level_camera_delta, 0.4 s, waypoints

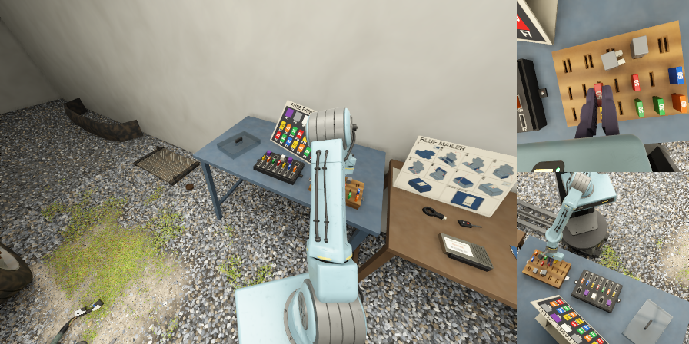R 395 608 626, 29 82 49, 86 0 -50, 7. Base. Head -12 43. Camera 713, 0 68 73, 100 0 0

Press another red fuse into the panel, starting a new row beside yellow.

R352497566500500500493 B500500500 E501500
